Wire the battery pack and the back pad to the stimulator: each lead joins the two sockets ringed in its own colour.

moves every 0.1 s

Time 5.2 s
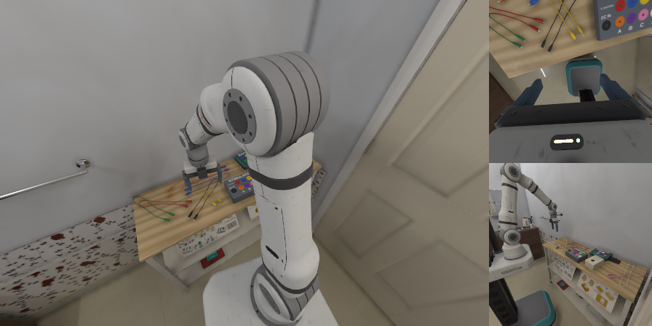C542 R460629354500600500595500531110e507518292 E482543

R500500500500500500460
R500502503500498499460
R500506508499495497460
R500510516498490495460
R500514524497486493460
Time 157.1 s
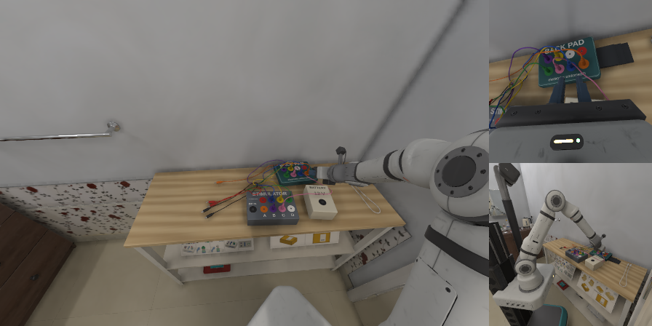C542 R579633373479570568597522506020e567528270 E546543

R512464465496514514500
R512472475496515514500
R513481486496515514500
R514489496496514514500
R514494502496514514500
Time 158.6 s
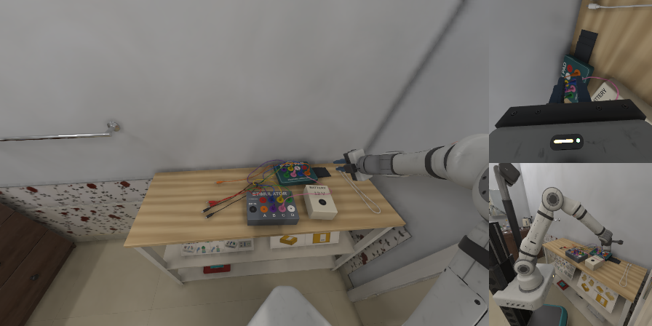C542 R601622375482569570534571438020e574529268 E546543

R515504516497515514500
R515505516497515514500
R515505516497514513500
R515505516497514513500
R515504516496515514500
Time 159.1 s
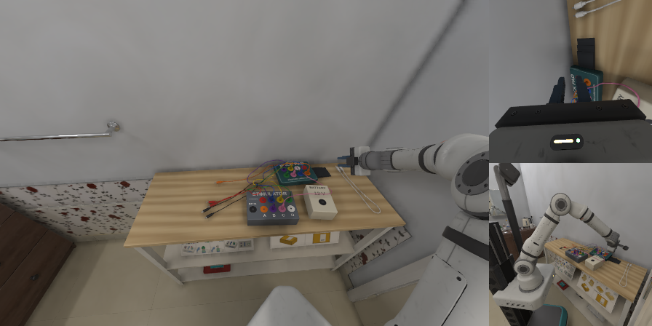C542 R609625384483569571498571430020e579534275 E546543

R515504516496515514500
R515505516497515514500
R514505516497515513500
R514505516497515513500
R515505516497514513500
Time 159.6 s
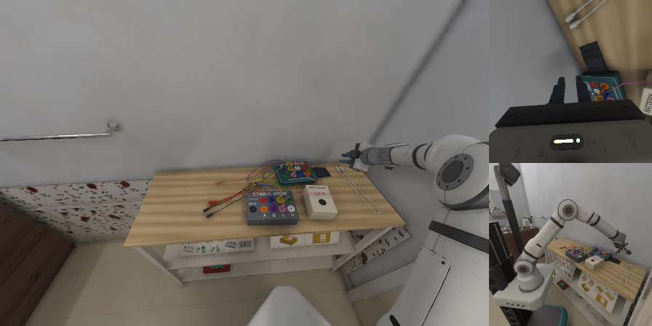C542 R617627392485569571462562431020e584541281 E546543

R515506516497515514500
R515505516497515514500
R514505515497515513500
R514506515497515513500
R514508515497515513500
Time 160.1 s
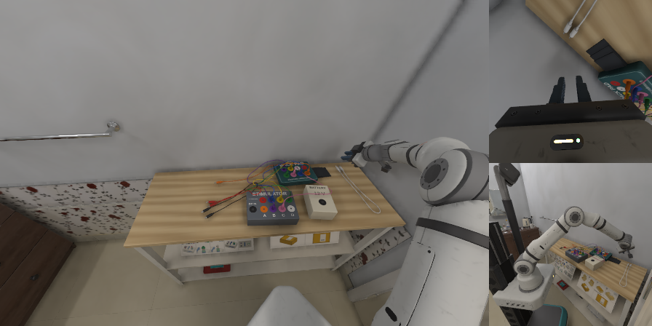C542 R624630400487570570432545442020e588549288 E546543

R513509514497515513500
R512510513498515514500
R511512511498515514500
R509517509497515513500
R507521508497515513500
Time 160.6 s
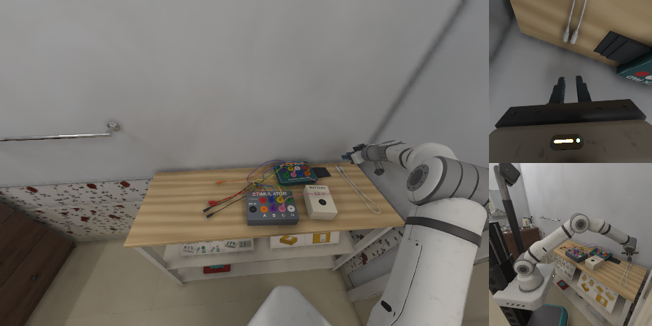C542 R630637407488570570410523462020e592558293 E546543

R504524506498515513500
R504525504498515512500
R502524502498513511500
R501521501498511509500
R501513500499506505500
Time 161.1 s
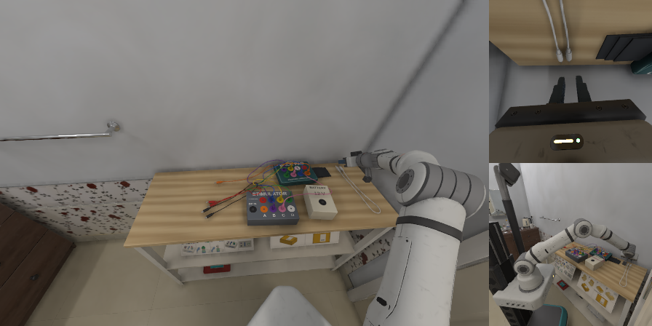C542 R632649409491571570401502485020e594565297 E546543

hold
R500500499500500500500
hold
R499500501
R497506508
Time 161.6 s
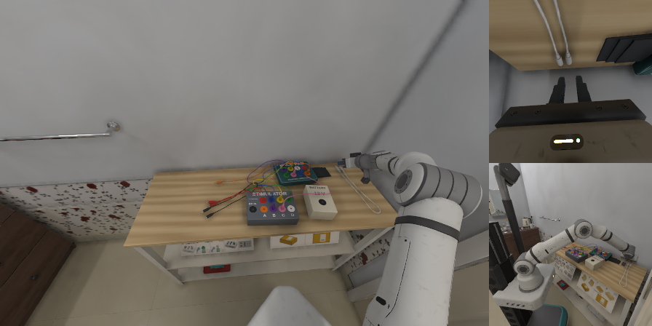C542 R632651409491571570401500487020e594566298 E546543

R495513516500498500500
R495517521
R495517519500498500500
R496516512
R499515503
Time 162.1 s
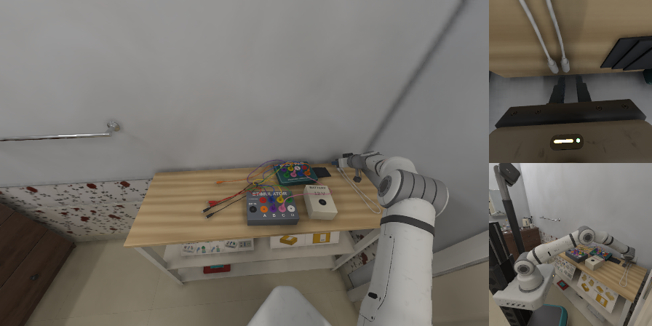C542 R630658417489571569401500484020e595577304 E546543

R502509494
R503503489
R502499486
R502500485
R502501485
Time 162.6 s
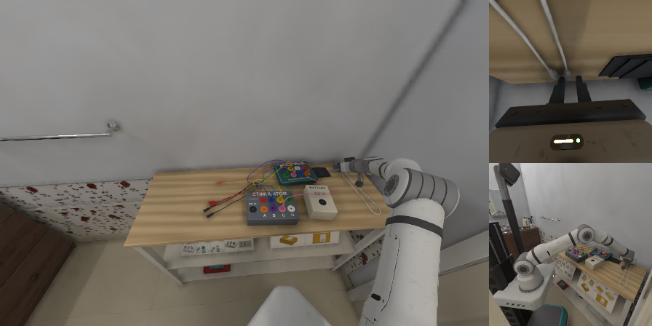C542 R631661411489571570401500484020e596574302 E546543

R503501486
R502501486
R502499486
R501500491
R501500498
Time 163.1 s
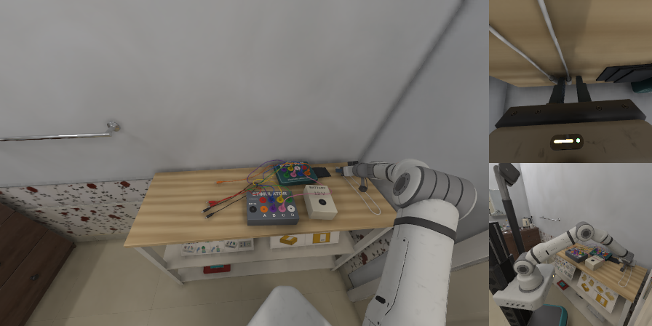C542 R632661405489571570401500484020e596569299 E546543

R499499506
R498499510
R498502508
R499504504
R500503501
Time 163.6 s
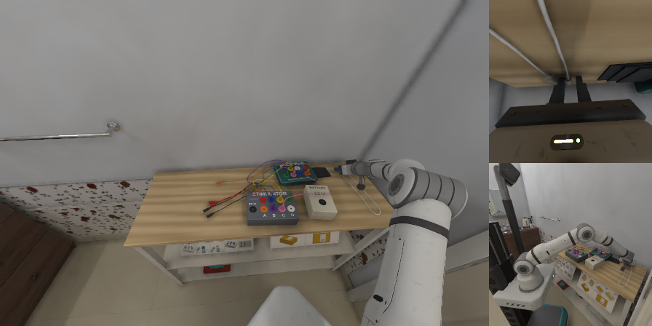C542 R632662408489571570401500484020e596572300 E546543

R500501500500500500480
hold
hold
hold
hold
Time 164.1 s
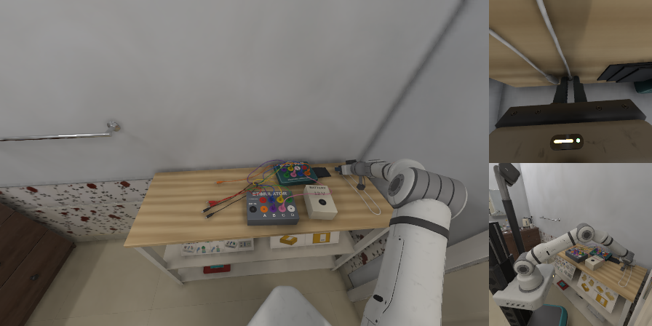C542 R631662408489571570401500484011e596572300 E546543

hold
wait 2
R501496500501497497500
R501490500501494494500
R500480500501490490500
R499474500502487487500
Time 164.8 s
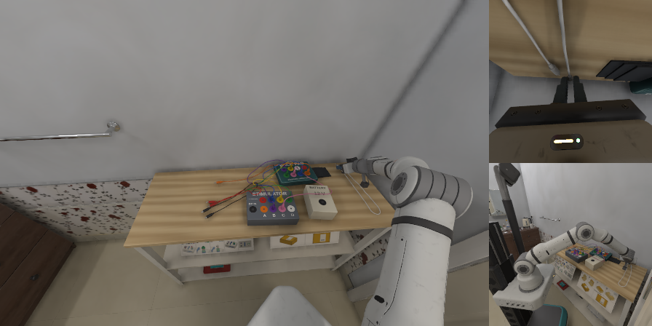C542 R632656408489571569404511474010e596570299 E546543

R498470500502486486500
R498469500502486486500
R497468500502486486500
R497468500502486486500
R496467499502485486500
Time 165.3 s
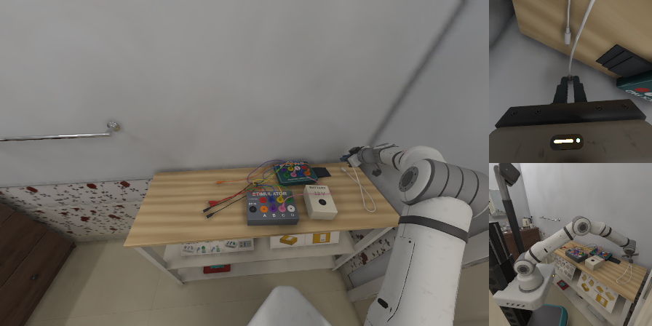C542 R630640408490571569420535452010e593561296 E546543

R495468499502485486500
R494468500502486486500
R493468500502486486500
R492468499502485486500
R491469499502485486500
